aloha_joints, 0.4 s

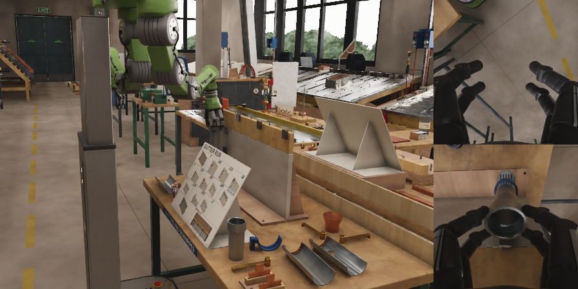R joints -51 30 24 50 132 122 97, 463 224 275, 14 -1 -99, 0 100 -1, 44, tips 18 -30 146, 18 30 146, -18 29 146, -18 -29 146. L joints 97 -19 75 62 104 165 -27, 32 589 345, -1 0 -100, -82 57 0, 66, tips 19 41 146, 18 -41 146, -18 -40 147, -18 41 147. Torso joints 821. Base. Camera -281 -1626 647, 37 90 -22, 93 -37 2
[1.695, -0.324, 1.312, 1.076, 1.823, 2.880, -0.479, 0.52, 0.019, 0.041, 0.146, 0.018, -0.041, 0.146, -0.018, -0.040, 0.147, -0.018, 0.041, 0.147, -0.881, 0.520, 0.415, 0.865, 2.298, 2.124, 1.696, 0.35, 0.018, -0.030, 0.146, 0.018, 0.030, 0.146, -0.018, 0.029, 0.146, -0.018, -0.029, 0.146, 0.821, 0.000, 0.000, 0.000]

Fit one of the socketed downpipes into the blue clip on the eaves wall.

[1.695, -0.324, 1.312, 1.076, 1.823, 2.880, -0.479, 0.52, 0.019, 0.041, 0.146, 0.018, -0.041, 0.146, -0.018, -0.040, 0.147, -0.018, 0.041, 0.147, -0.879, 0.522, 0.389, 0.869, 2.328, 2.083, 1.728, 0.23, 0.018, -0.013, 0.141, 0.019, 0.003, 0.137, -0.017, 0.005, 0.138, -0.017, -0.003, 0.137, 0.821, 0.000, 0.000, 0.000]
